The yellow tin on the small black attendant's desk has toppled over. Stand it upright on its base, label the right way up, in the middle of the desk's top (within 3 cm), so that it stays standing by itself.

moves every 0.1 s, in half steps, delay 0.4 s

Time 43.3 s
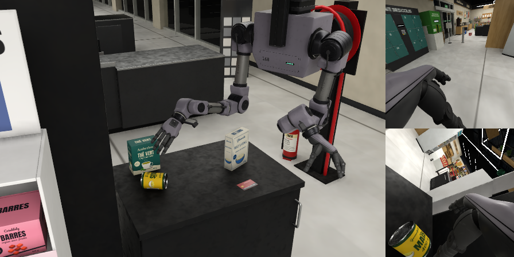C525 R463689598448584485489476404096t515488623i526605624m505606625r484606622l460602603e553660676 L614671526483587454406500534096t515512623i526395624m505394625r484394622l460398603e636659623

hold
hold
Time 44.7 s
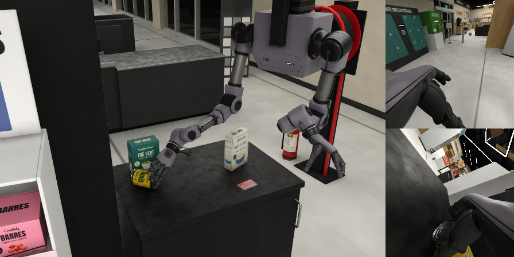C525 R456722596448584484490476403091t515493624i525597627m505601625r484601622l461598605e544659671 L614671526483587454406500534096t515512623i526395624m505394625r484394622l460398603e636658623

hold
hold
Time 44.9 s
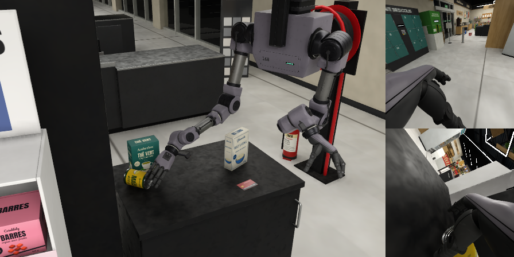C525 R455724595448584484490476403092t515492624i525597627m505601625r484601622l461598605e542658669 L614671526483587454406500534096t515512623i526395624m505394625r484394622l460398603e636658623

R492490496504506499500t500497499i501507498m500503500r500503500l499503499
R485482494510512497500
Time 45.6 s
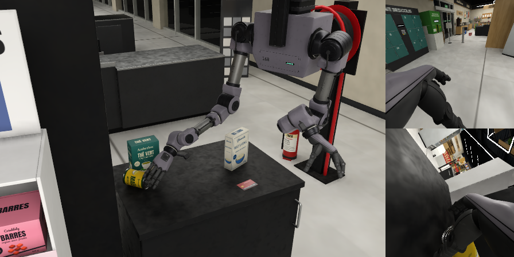C525 R452723595449586491484481403096t515490624i526601626m505604625r484604622l461600604e541657665 L614671526483587454406500534096t515512623i526395624m505394625r484394622l460398603e636659623

R446510513513516497500
R448514516507510499500
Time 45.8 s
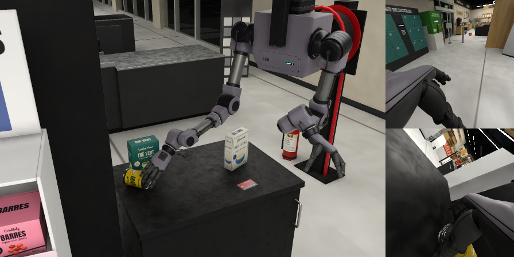C525 R450721595451587502474487404096t515490623i526602626m505604625r484604622l461601604e539656660 L614671526483587454406500534096t515512623i526395624m505394625r484394622l460398603e636658623

R460514514
R473516511
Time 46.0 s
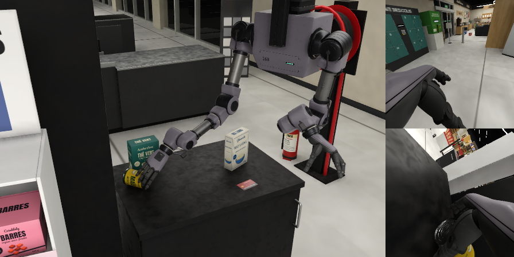C525 R446721595454588513465495407096t515490623i526602626m505604625r484604622l461601604e535653656 L614671526483587454406500534096t515512623i526395624m505394625r484394622l460398603e636658623

R478512510
R487506506
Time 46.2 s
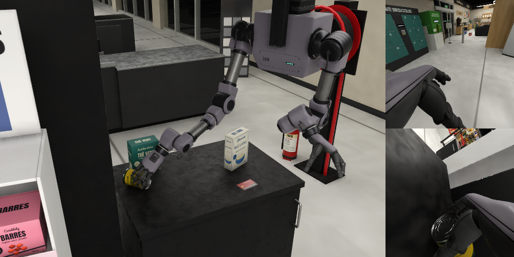C525 R440722597456588519460499408096t515490623i526602626m505604625r484604622l461601604e530650653 L614671526483587454406500534096t515512623i526395624m505394625r484394622l460398603e636658623

hold
hold
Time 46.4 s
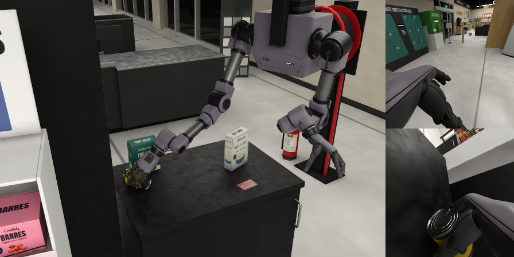C525 R435724599456587520459500409096t515490623i526602626m505604625r484604622l461601604e526649652 L614671526483587454406500534096t515512623i526395624m505394625r484394622l460398603e636658623

hold
hold
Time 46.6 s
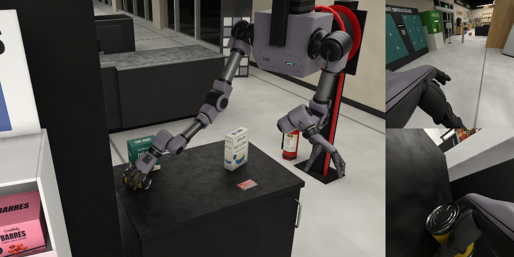C525 R434725599456587520459500409096t515490623i526602626m505604625r484604622l461601604e524648652 L614671526483587454406500534096t515512623i526395624m505394625r484394622l460398603e636658623

Rt500505501i500500499m500498500r500498500
Rt500508501i500497500m500495500r500495500l500498501
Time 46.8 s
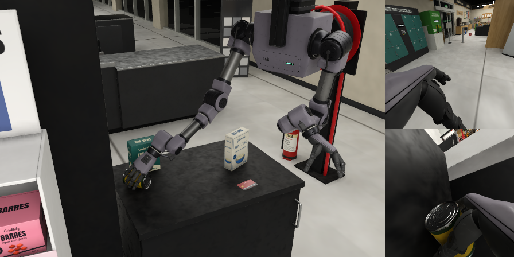C525 R434725599456587520459500409096t515490623i526602626m505604625r484604622l461601604e524648652 L614671526483587454406500534096t515512623i526395624m505394625r484394622l460398603e636659623

Rm500495500
Rt500505500i500500499m500495500r500495500
Rt500499500i500503498m500495500r500495500
Rt500499500i500504498m500495500r500495500
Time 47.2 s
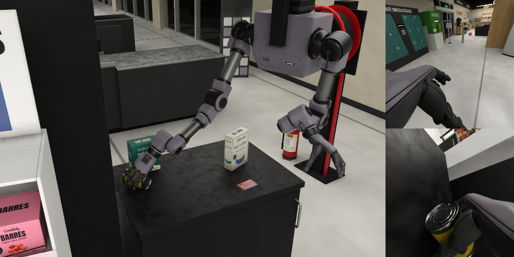C525 R434725599456587520459500409094t515492624i525600626m505603625r484603622l461601604e524648652 L614671526483587454406500534096t515512623i526395624m505394625r484394622l460398603e636659623

Ri501509498m500495500r500495500l499503499
R500500500m500495500r500495500
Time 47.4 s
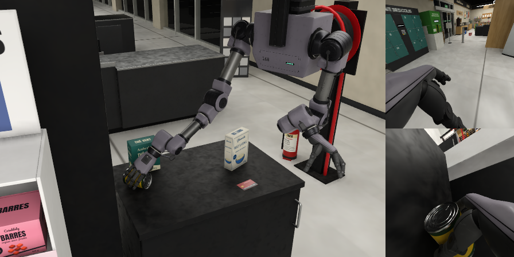C525 R434725599456587520459500409086t515497624i525596627m505599625r485599622l461599605e524648652 L614671526483587454406500534096t515512623i526395624m505394625r484394622l460398603e636659623

Rm500495500r500495500
Rm500495500r500495500
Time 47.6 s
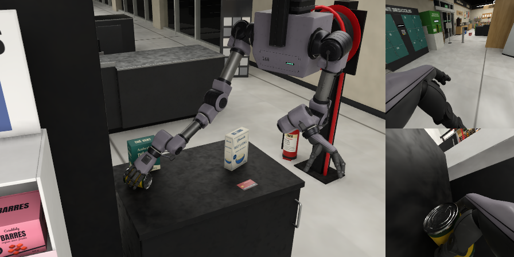C525 R434725599456587520459500409084t515496624i525595627m505596625r485596622l461599605e524648652 L614671526483587454406500534096t515512623i526395624m505394625r484394622l460398603e636659623

Rm500495500r500495500
Rm500495500r500495500
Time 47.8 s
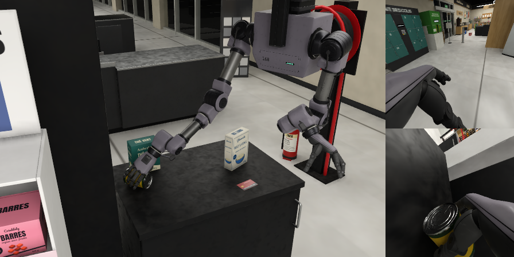C525 R434725599456587520459500409085t515495624i525598627m505593625r485593622l460601604e524648652 L614671526483587454406500534096t515512623i526395624m505394625r484394622l460398603e636659623

Rm500495500r500495500
Rm500495500r500495500
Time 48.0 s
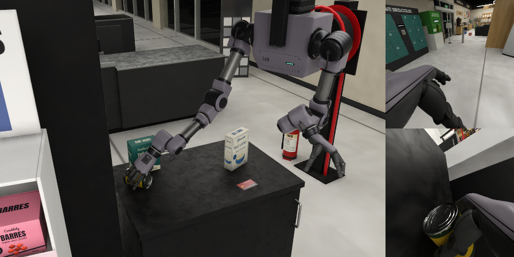C525 R434725599455587520459500409085t515495624i526601626m505590625r485590622l461600604e524648652 L614671526483587454406500534096t515512623i526395624m505394625r484394622l460398603e636659623

Rm500495500r500495500
Rm500495500r500495500
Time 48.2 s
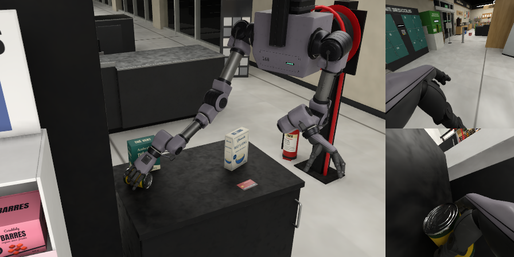C525 R434725599455587520459499409083t515495624i526602626m505586625r486586622l461600604e524648652 L614671526483587454406500534096t515512623i526395624m505394625r484394622l460398603e636659623

Rt500508501i500499500m500499499r499506500l500499501
Rt501526501i499490502m500495499l500498501
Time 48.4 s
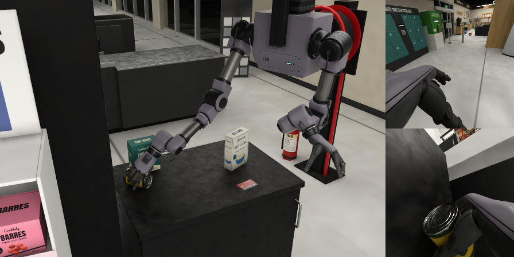C525 R434725599455587520459500409082t515495624i526602626m505583625r486583622l461600604e524648652 L614671526483587454406500534096t515512623i526395624m505394625r484394622l460398603e636659623

Rt502541498i499482503m500491498
Rt502541496i499483502m500486497r500501500
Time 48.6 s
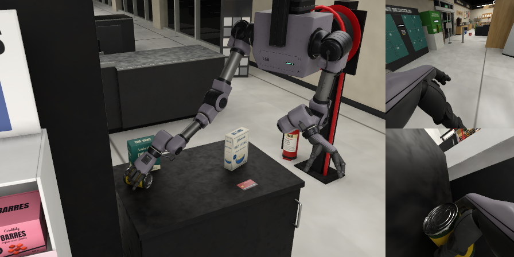C525 R434725599455587519459499409081t515495624i526602626m505581625r486581622l461600604e524648652 L614671526483587454406500534096t515512623i526395624m505394625r484394622l460398603e636659623

Rt502540495i499487501m500482496r500494500
Ri500489501
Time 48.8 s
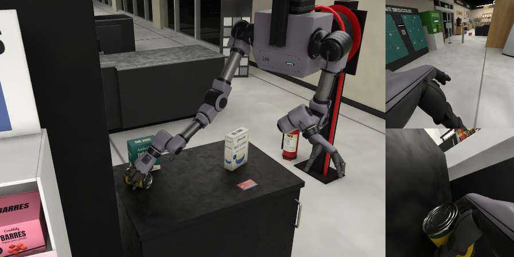C525 R434725599456587520459500409071t515502625i525593628m505584625r486587622l461599605e524648652 L614671526483587454406500534096t515512623i526395624m505394625r484394622l460398603e636659623

Rr500497500
Rr500503500
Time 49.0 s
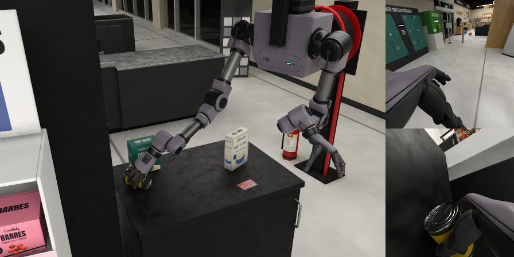C525 R434725599456587520459500409069t514503625i524590628m505584625r486587622l461599605e524648652 L614671526483587454406500534096t515512623i526395624m505394625r484394622l460398603e636659623

hold
Ri500490501r500499500
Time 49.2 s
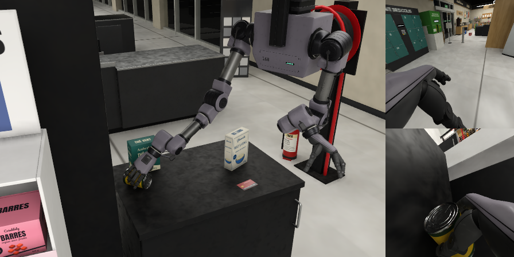C525 R434725599456587520459500409069t514502625i524590628m505583625r486584622l461599605e524648652 L614671526483587454406500534096t515512623i526395624m505394625r484394622l460398603e636659623

Ri500490501r500494500
hold
R498500501r500501500
Rt504541495r500503500
hold
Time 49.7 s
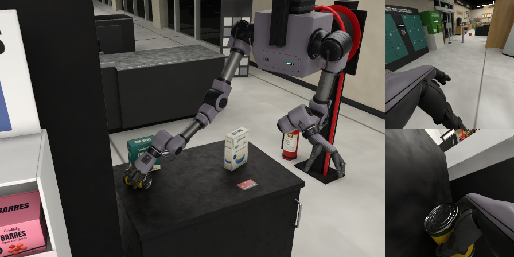C525 R434725599456587520459500409069t514502625i524589629m505583625r486584622l461599605e524648652 L614671526483587454406500534096t515512623i526395624m505394625r484394622l460398603e636659623

Rt504540495i500491501r500497500
Rr500495500
Rt500512499i501507498m500489500r501487500l502489504
Rt500513499i499490501m500489501r501491502l503486505
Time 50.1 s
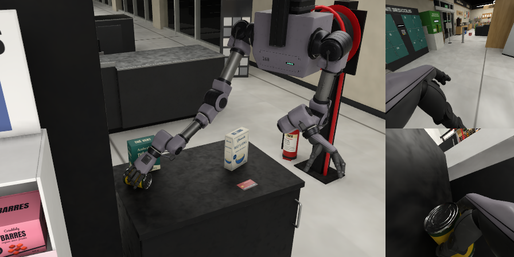C525 R434725599456587520459500409068t514503625i524589629m505583625r486585622l461599605e524648652 L614671526483587454406500534096t515512623i526395624m505394625r484394622l460398603e636659623

Ri498481501r501494502l503486504
Rt499516500i498483501m500491500r500497502l503486503
Ri499490500l503486502
Rm500492500r500498500l503486501
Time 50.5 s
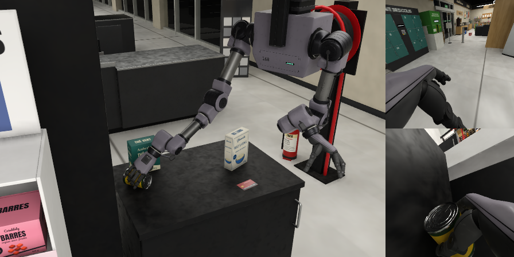C525 R434725599455587519459499409070t515500624i524590628m505582626r486582623l463590609e524648652 L614671526483587454406500534096t515512623i526395624m505394625r484394622l460398603e636659623

Rt500517500m500491500r500497500l503486500
Ri499493500l503486499
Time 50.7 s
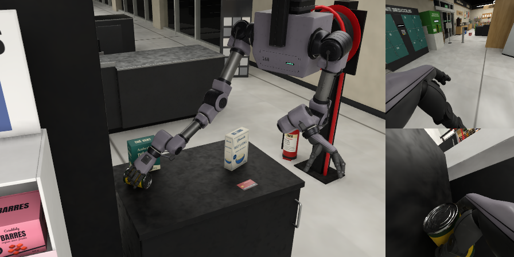C525 R434725599455587519459499409068t515499624i524584629m505580627r486581624l464584610e524648652 L614671526483587454406500534096t515512623i526395624m505394625r484394622l460398603e636659623

Rt499516500i499492500m500490499r500497500l503486498
Rl502489498
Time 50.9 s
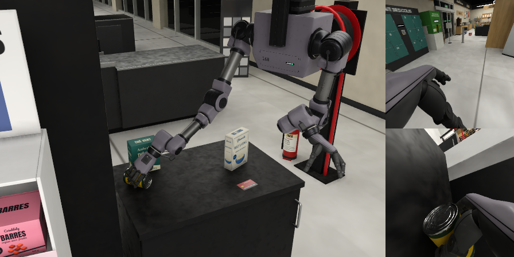C525 R434725599455587519459499409067t514499624i523581629m505580627r486581625l467572612e524648652 L614671526483587454406500534096t515512623i526395624m505394625r484394622l460398603e636659623

Rt497516500i499490500m500491499r500497500l503486498
Rt496515500i499489500r500496501l503486498
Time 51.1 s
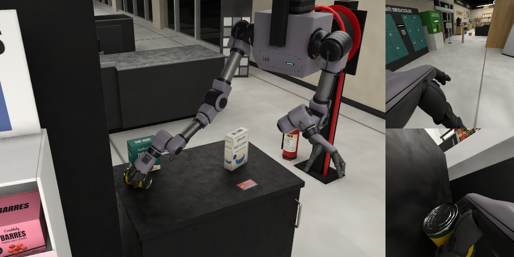C525 R434725599455587519459499409067t515498624i523580629m505580628r486580625l467570612e524648652 L614671526483587454406500534096t515512623i526395624m505394625r484394622l460398603e636659623

Ri499487499m500491500r500496501
Rt495515500i499486499r500496501
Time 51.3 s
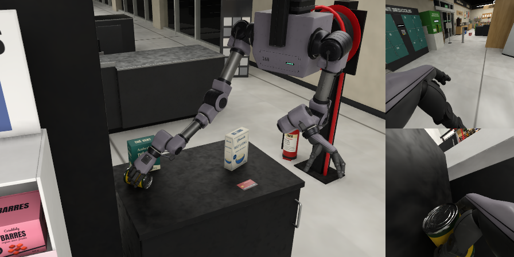C525 R434725599455587520459500409067t517497624i523580629m505578628r486579625l468567611e524648652 L614671526483587454406500534096t515512623i526395624m505394625r484394622l460398603e636658623

R501500502t495516500i499488499
R505488503499500498500i499490499m500491499r500496501
R512474506496502495500
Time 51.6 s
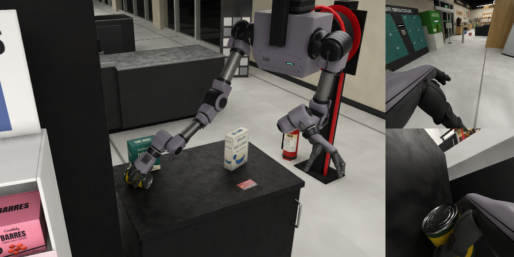C525 R434725599455587520459500409066t517496624i523578629m505577629r487577626l468566611e524648652 L614671526483587454406500534096t515512623i526395624m505394625r484394622l460398603e636659623

R519464508489504486500
R526460510483506475500
R534460514479508471500
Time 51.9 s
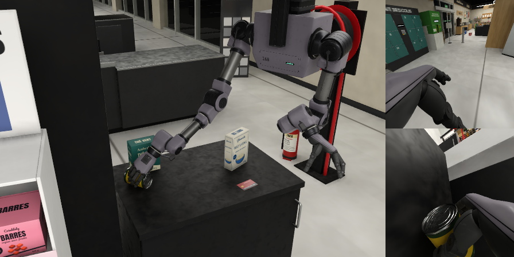C525 R434725600456587520459500409066t517496624i523577629m505577629r487577626l468565611e525648653 L614671526483587454406500534096t515512623i526395624m505394625r484394622l460398603e636659623

R543462515478508469500
R547468516478508469500
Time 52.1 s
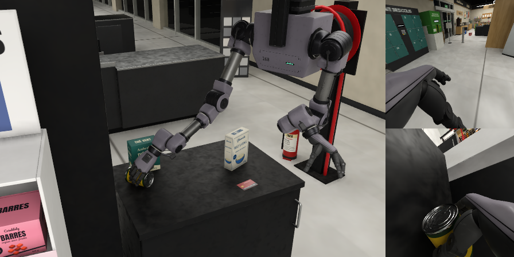C525 R436722600458589518458499409066t518496624i523577629m505577630r487576627l468564611e528651656 L614671526483587454406500534096t515512623i526395624m505394625r484394622l460398603e636659623

R548472518477508468500
R549474517477510468500
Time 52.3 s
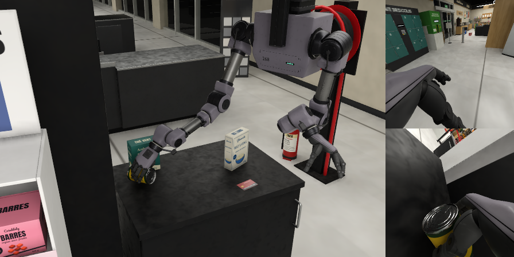C525 R439719602467594513456497410066t518496624i523577629m505577630r487576627l468564611e530653661 L614671526483587454406500534096t515512623i526395624m505394625r484394622l460398603e636659623

R551476518477510468500
R555480520478508469500
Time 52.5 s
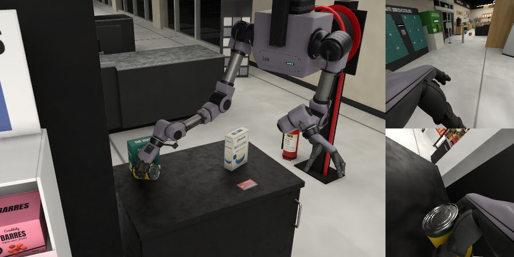C525 R446715603481598504452494412066t518496624i523577629m505577630r487576627l468564611e532655667 L614671526483587454406500534096t515512623i526395624m505394625r484394622l460398603e636659623

R554482523478508469500
R559484522477508468500
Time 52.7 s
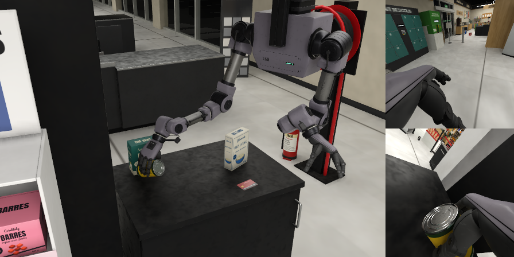C525 R450713604489599498450493414066t518496624i523577629m505577630r487576627l468564611e533656672 L614671526483587454406500534096t515512623i526395624m505394625r484394622l460398603e636659623

R558486520477508468500
R559486522477510468500
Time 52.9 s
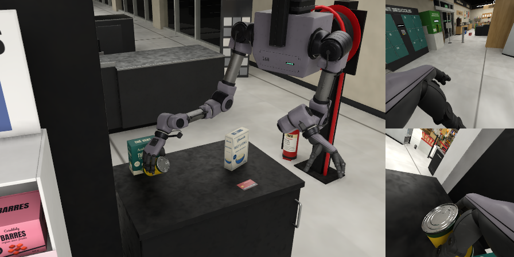C525 R456711606500600490446492416066t518496624i523577629m505577630r487576627l468564611e535657678 L614671526483587454406500534096t515512623i526395624m505394625r484394622l460398603e636659623

R560488524477510468500
R562490522478508469500
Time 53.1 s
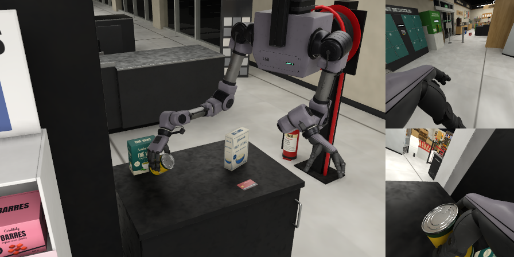C525 R463710608510598482443491419066t518496624i523577629m505577630r487576627l468564611e537658685 L614671526483587454406500534096t515512623i526395624m505394625r484394622l460398603e636659623

R564492523478508469500
R564496523477510468500
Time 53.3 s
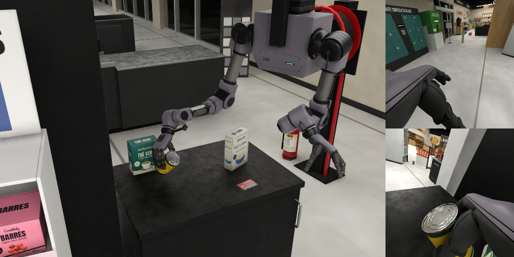C525 R470708610521594474439491421066t518496624i523577629m505577630r487576627l468564611e539658692 L614671526483587454406500534096t515512623i526395624m505394625r484394622l460398603e636659623

R566498524477510468500
R566500524477508468500
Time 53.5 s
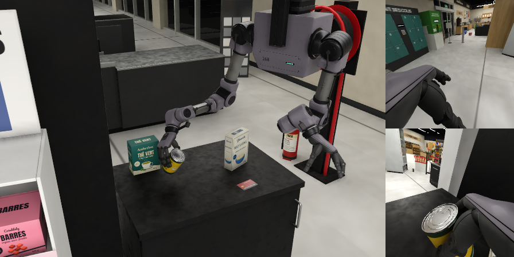C525 R477707612530589465436492424066t518496624i523577629m505577630r487576627l468564611e541657699 L614671526483587454406500534096t515512623i526395624m505394625r484394622l460398603e636659623

R566504524478508469500
R564508523478508469500
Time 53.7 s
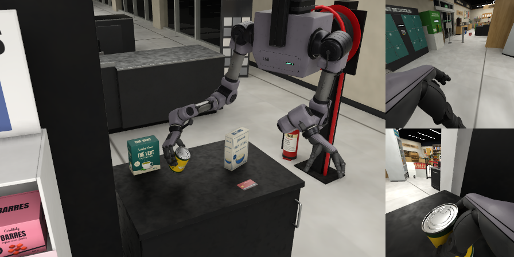C525 R484707614538582458433493426066t518496624i523577629m505577630r487576627l468564611e544656706 L614671526483587454406500534096t515512623i526395624m505394625r484394622l460398603e636659623

R560510521479508471500
R551514518483506475500
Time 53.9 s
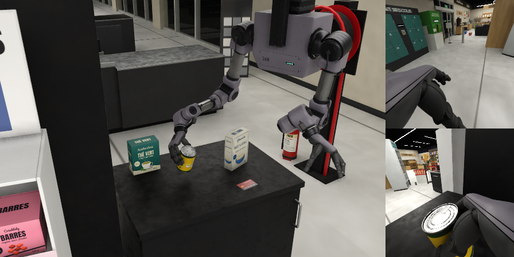C525 R491706616545574450429495429066t518496624i523577629m505577630r487576627l468564611e547655711 L614671526483587454406500534096t515512623i526395624m505394625r484394622l460398603e636659623

R538514516489504483500
R522510508494502492500
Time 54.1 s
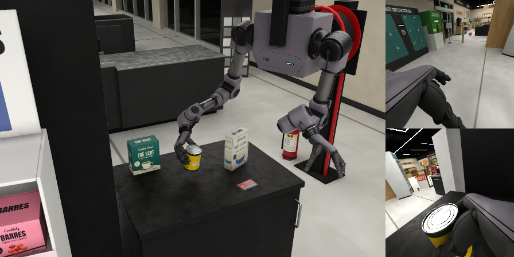C525 R499707618551564443427497432066t518496624i523577629m505577630r487576627l468564611e550653716 L614671526483587454406500534096t515512623i526395624m505394625r484394622l460398603e636659623

R507502502497500497500
hold
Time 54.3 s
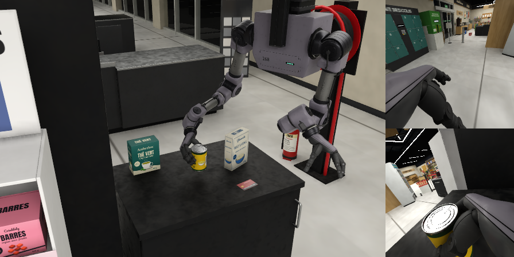C525 R506708620556552436425500434066t518496624i523577629m505577630r487576627l468564611e552652719 L614671526483587454406500534096t515512623i526395624m505394625r484394622l460398603e636659623

hold
R494508499500500503500
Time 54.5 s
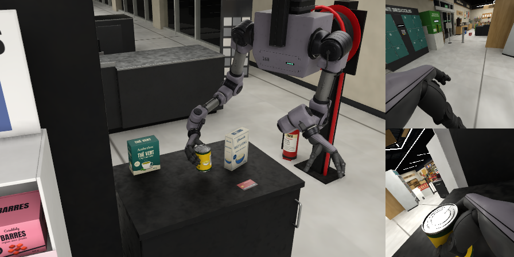C525 R509709621557549434424501435066t518496624i523577629m505577630r487576627l468564611e553651720 L614671526483587454406500534096t515512623i526395624m505394625r484394622l460398603e636659623

R492516496496500508500
R491522492495500509500
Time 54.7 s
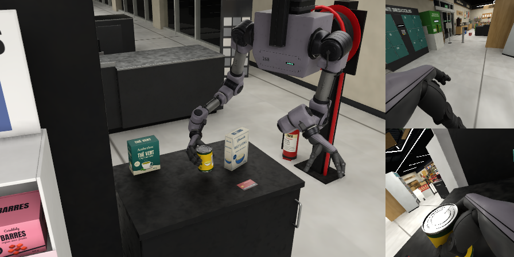C525 R509709621557548434424501435066t518496624i523577629m505577630r487576627l468564611e553651720 L614671526483587454406500534096t515512623i526395624m505394625r484394622l460398603e636659623

R492524493495500509500
R492522496
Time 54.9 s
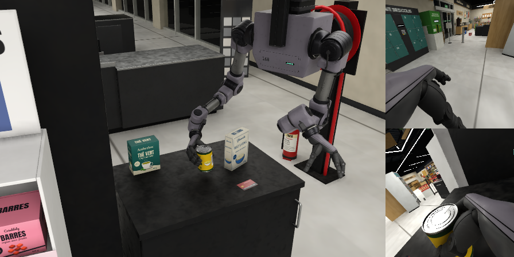C525 R509709621557548434424501435066t518496624i523577629m505577630r487576627l468564611e552652720 L614671526483587454406500534096t515512623i526395624m505394625r484394622l460398603e636658623

R493518498
R496514498500500500500
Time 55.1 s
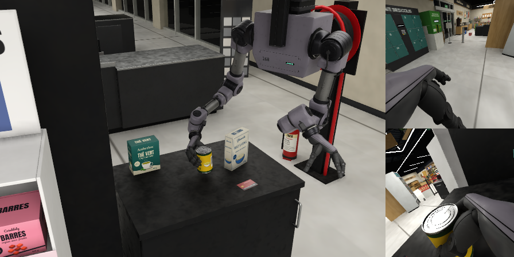C525 R508712620555549433424496435066t518496624i523577629m505577630r487576627l468564611e552652718 L614671526483587454406500534096t515512623i526395624m505394625r484394622l460398603e636659623

R499514498
hold
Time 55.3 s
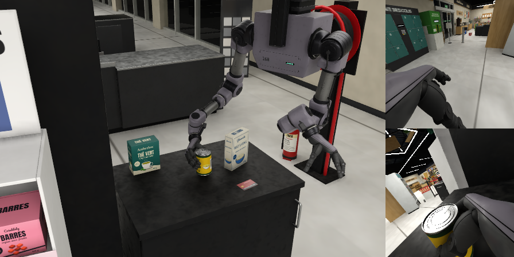C525 R507714620554549432424493435066t518496624i523577629m505577630r487576627l468564611e551653716 L614671526483587454406500534096t515512623i526395624m505394625r484394622l460398603e636659623

hold
hold
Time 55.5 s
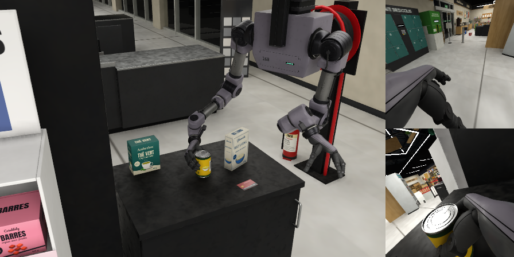C525 R507716620554549432424493435066t518496624i523577629m505577630r487576627l468564611e550654715 L614671526483587454406500534096t515512623i526395624m505394625r484394622l460398603e636658623

R500506503500500500500t495512500i499493499m500494499r500498500l501494499
Rt498504501i500498500m500498500r500499500l501497500
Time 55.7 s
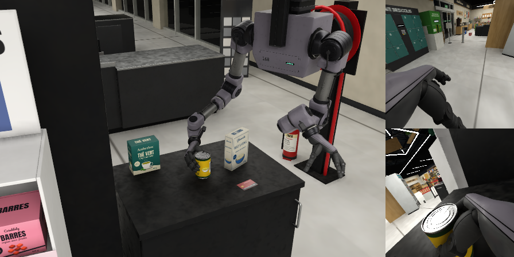C525 R507717619554549432424493435066t519496624i523577629m505576630r487576627l469564611e550654714 L614670526483587454406500534096t515512623i526395624m505394625r484394622l460398603e636658623

R500504503t500499500i500501500m500501500r500501500l500501500
R500502503
